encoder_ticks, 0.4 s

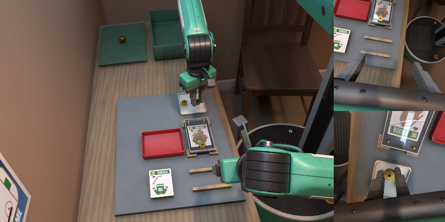R joints 74 8 -101 91 -107 78 -25, 502 74 878, 1 0 -100, 93 36 1, 20. L joints 11 57 -1 98 -84 98 -78, 489 426 985, -3 -61 -79, -100 6 -1, 90. Torso joints 726. Camera 680 830 1603, -7 -71 -70, -99 15 -6
2888,2140,904,3081,828,2932,1765,20,2171,2692,2031,3168,1090,3163,1160,90,726

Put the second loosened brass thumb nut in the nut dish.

2849,2185,953,3105,790,2972,2272,0,2171,2692,2031,3168,1090,3163,1160,90,726
